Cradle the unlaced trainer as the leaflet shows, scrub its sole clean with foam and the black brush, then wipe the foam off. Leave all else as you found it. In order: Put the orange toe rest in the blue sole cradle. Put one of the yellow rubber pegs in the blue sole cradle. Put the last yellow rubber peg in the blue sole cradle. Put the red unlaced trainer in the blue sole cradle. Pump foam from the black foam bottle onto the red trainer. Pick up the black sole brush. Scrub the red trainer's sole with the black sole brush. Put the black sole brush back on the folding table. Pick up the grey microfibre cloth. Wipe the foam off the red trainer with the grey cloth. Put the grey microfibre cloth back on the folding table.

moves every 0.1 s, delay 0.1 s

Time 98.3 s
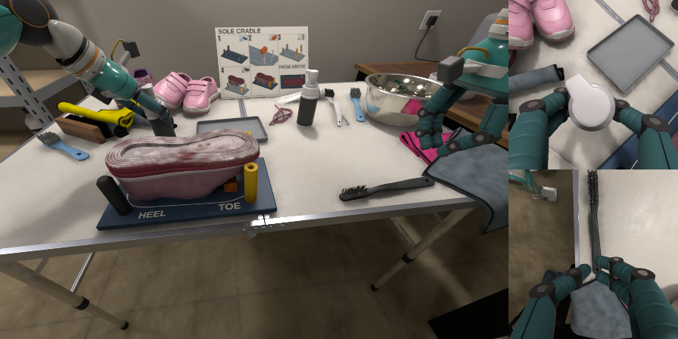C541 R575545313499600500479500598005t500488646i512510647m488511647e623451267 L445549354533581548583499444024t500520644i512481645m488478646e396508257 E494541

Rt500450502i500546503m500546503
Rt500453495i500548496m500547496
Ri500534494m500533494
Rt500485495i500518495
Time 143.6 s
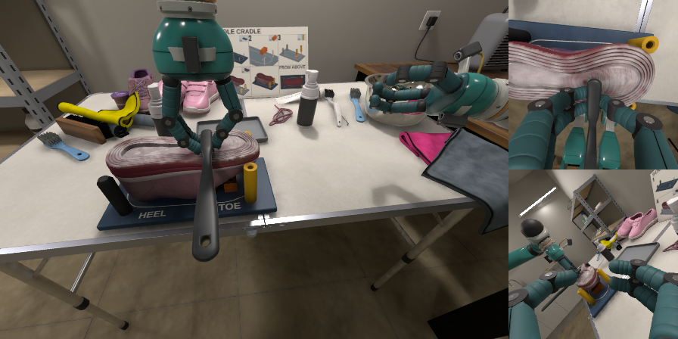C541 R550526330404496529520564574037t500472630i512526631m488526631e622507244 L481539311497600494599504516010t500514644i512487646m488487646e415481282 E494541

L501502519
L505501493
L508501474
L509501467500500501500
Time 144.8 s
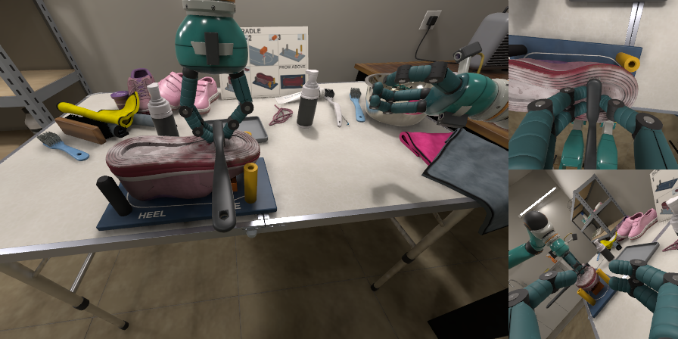C541 R550527330404496529520564574037t500472630i512526631m488526631e621507243 L485539315495600494599506515010t500514644i512487646m488487646e422479284 E494541

L507501481
L502502510499499501500
L499502530
L498502536499500501500t500480491m500519491
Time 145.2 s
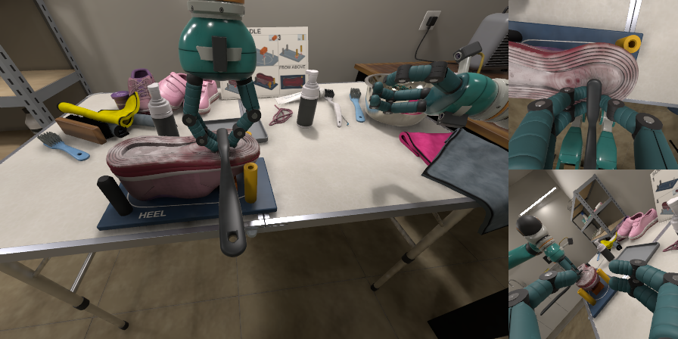C541 R550526330404496529520564574037t500472630i512526631m488526631e622507244 L487539313495600493599506516010t500514644i512487646m488487646e422480284 E494541

L498502529
L498502515
L499502504501500501500
hold
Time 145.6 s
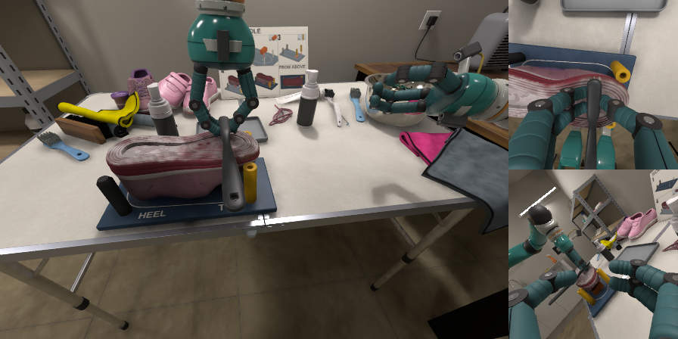C541 R550527330404496529520564574037t500472630i512526631m488526631e621507244 L486539322494600493598507516010t500515645i512487646m488487646e427478286 E494541

hold
hold
L502502494
L507502483499500500500
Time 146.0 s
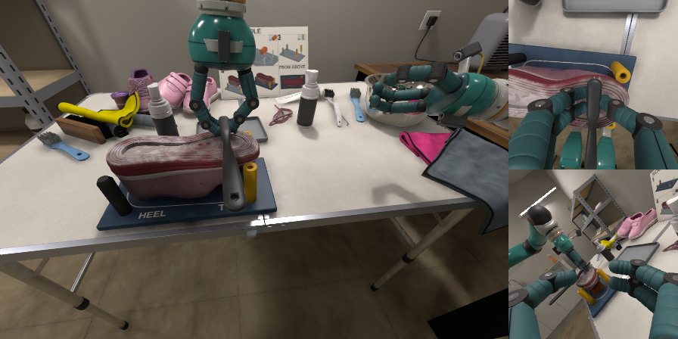C541 R550527330404496529520564574037t500472630i512526631m488526631e621507244 L486539322493600493598508516010t500515645i512487646m488487646e427478286 E494541

L511503474498500500500
L512502470498499500500
L509502484498499501500
L503502511
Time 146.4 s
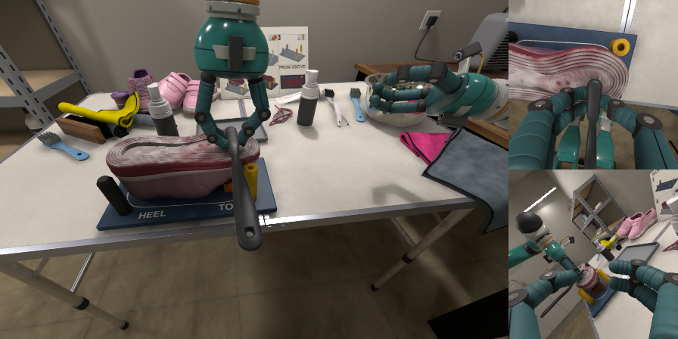C541 R550527330404496529520564574037t500472630i512526631m488526631e621507244 L491539312493599492598508517010t500515645i512488646m488487646e427480286 E494541

L499502529
L497502536499500501500
L500501520
L505502493
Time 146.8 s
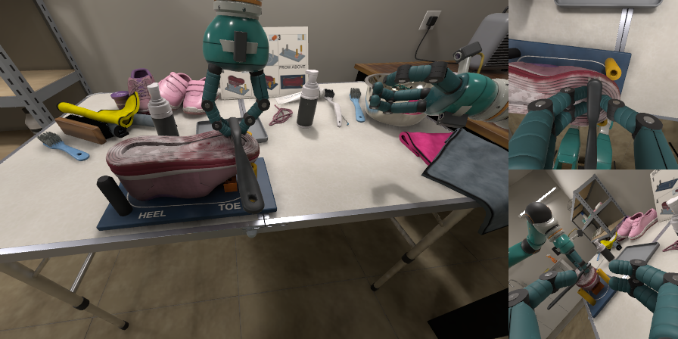C541 R550527330404496529520564574037t500472630i512526631m488526631e621507244 L491539323491599490598510517010t500515645i512488646m488488646e433478287 E494541

L508501474500500501500
L509501468
L507501482500500501500
L502502508
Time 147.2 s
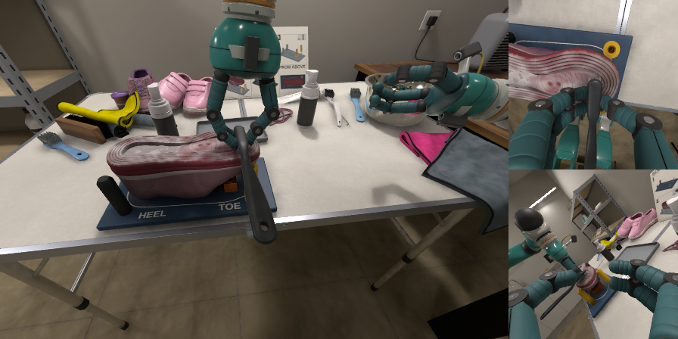C541 R550526330404496529520564574037t500472630i512526631m488526631e622507244 L494539313490599490598511517010t500515645i512488646m488488646e432479287 E494541

L499502525499500501500
L498502531499500501500
L501502518499500501500
L505501494500500501500
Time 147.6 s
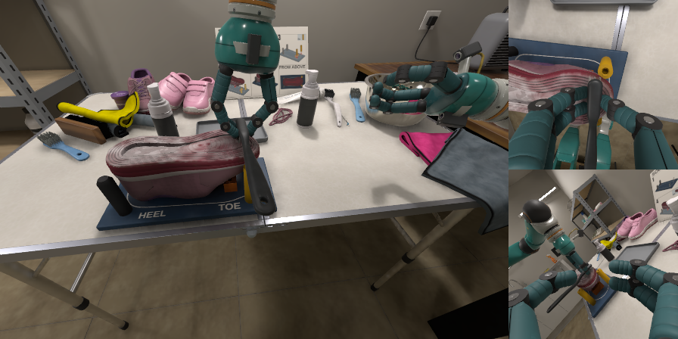C541 R550527330404496529520564574037t500472630i512526631m488526631e621507243 L494540323488599489598513517010t500515645i512488646m488488645e438477287 E494541

L507501478500501501500
L507502473500501501500
L505502485500500501500
L502502506
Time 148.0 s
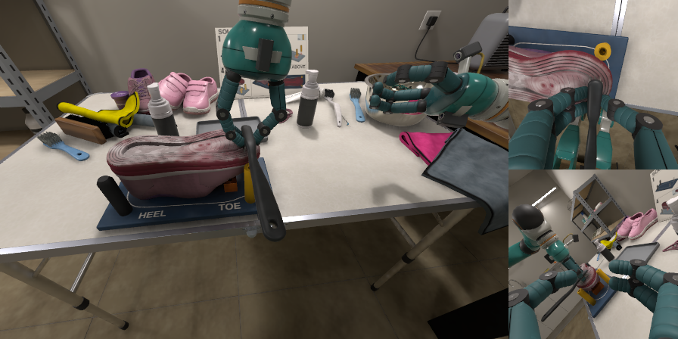C541 R550526330404496529520564574037t500472630i512526631m488526631e622507244 L497540314487599490598515516010t500515645i512488645m488488645e438478287 E494541

L500502520499500501500
L498502525499500502500
L500502516t500478490i500515494m500517492
L503502497500500501500
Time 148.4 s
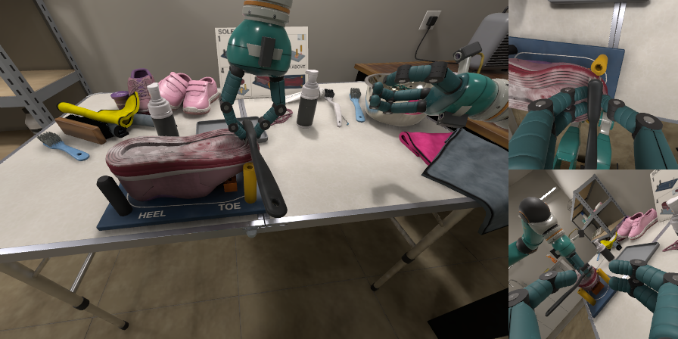C541 R550527330404496529520564574037t500472630i512526631m488526631e621507244 L497540322484598489597517516010t500515645i512488645m488488645e443477287 E494541

L505501484500500501500
L506501480
L505502493500500501500
L502502516499500502500
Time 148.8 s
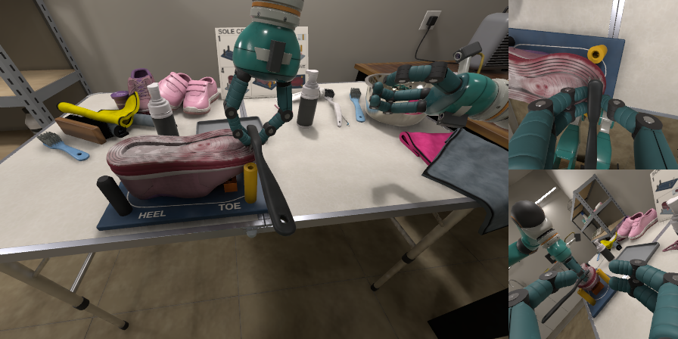C541 R550527330404496529520564574037t500472630i512526631m488526631e622507244 L499541316483598489597519516010t500515645i512488645m488488645e443477287 E494541

L502502516
L505501491
L504501487
L499502510
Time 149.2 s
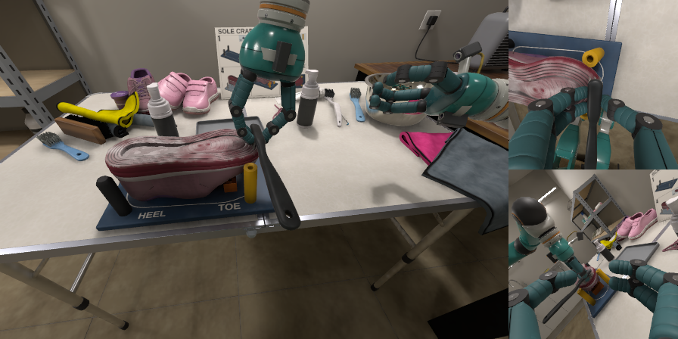C541 R550527330404496529520564574037t500472630i512526631m488526631e621507243 L500541317481598488597520516010t500515645i512488645m488488645e447477287 E494541

L499501513
L502501490
L504501479
L502501487
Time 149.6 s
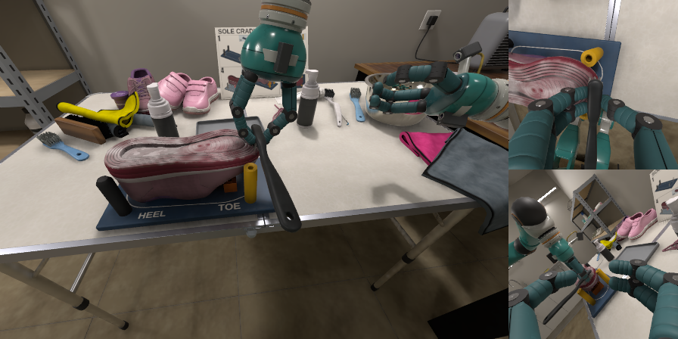C541 R550527330404496529520564574037t500472630i512526631m488526631e621507243 L501541317481598489597520516010t500515645i512488645m488488645e447477287 E494541

hold
hold
hold
L497490499500499500500
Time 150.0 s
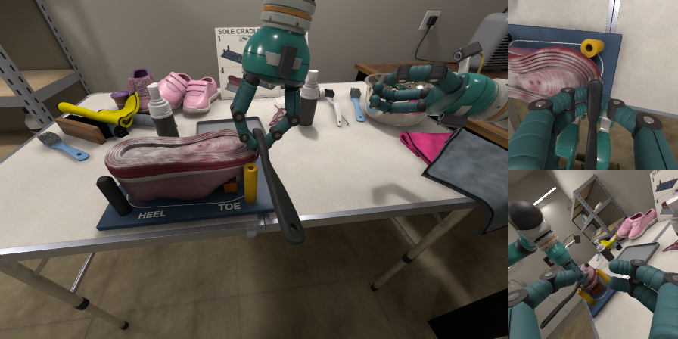C541 R550527330404496529520564574037t500472630i512526631m488526631e621507243 L501541315481598489597520516010t500515645i512488645m488488645e446477287 E494541

L494482498500497500500
L492484498501488499500
L490491497502478499500
L487496495502474499500
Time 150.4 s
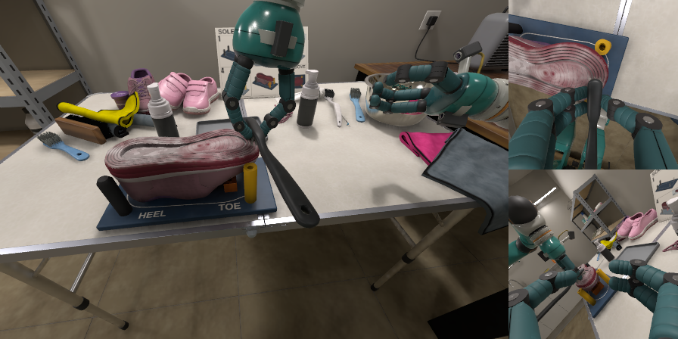C541 R550526330404496529520564574037t500472630i512526631m488526631e621507243 L498536314484598488594519529010t500515645i512488646m488488645e442475288 E494541

L485498495503474498500
L483499494503473498500
L484499494503473498500
L484500494502474498500
